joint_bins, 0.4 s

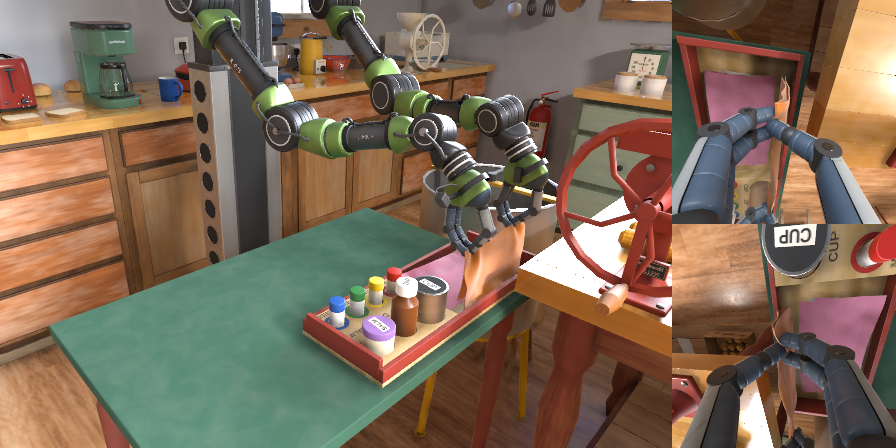R joints -12 38 64 -13 -53 -164, 787 -93 143, 19 -1 -98, -98 1 -19, 0, tips 0 -6 141, 12 5 144, -12 5 143. L joints -12 47 51 -11 -56 -164, 798 89 144, 5 0 -100, 100 2 5, 0, tips 0 -10 139, 12 -18 146, -12 -17 146. Torso joints 601. Base. Camera 1215 -900 582, -64 65 -41, 71 71 2

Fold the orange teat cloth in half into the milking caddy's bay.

127 111 145 122 141 133 0 128 128 128 128 128 128 128 128 128 126 112 148 124 133 131 0 128 128 128 128 128 128 128 128 128 128 128 128 128
